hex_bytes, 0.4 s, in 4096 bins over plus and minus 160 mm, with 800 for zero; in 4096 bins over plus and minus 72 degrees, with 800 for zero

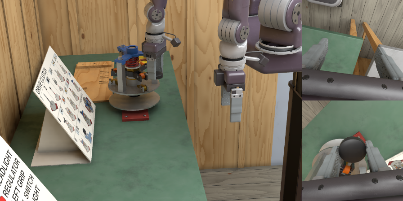R -6 673 1685, -1 100 -1, -41 -2 -91, 51. L 198 606 1238, 0 100 0, 9 0 -100, 94. Base. Camera 856, -1 42 91, 100 3 0

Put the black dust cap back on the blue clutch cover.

4FC6383BA7FF8065988F0800800800800800800000800800800
